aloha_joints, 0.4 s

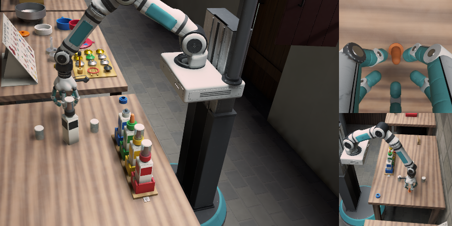R joints 17 52 94 0 35 -55, 598 -165 82, 0 0 -100, 80 60 0, 48, tips 0 -32 147, 30 -10 147, 19 26 147, -18 26 147, -30 -10 147. Torso joints 771. Base. Camera 737 1358 1093, -34 -75 -56, -94 34 11
[0.301, 0.902, 1.639, 0.005, 0.602, -0.952, 0.30, 0.000, -0.032, 0.147, 0.030, -0.010, 0.147, 0.019, 0.026, 0.147, -0.018, 0.026, 0.147, -0.030, -0.010, 0.147, 0.771, 0.000, 0.000, 0.000]

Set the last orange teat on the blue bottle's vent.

[0.299, 0.907, 1.641, 0.002, 0.591, -0.947, 0.30, 0.000, -0.032, 0.147, 0.031, -0.010, 0.147, 0.019, 0.026, 0.147, -0.018, 0.026, 0.147, -0.030, -0.009, 0.147, 0.771, 0.000, 0.000, 0.000]
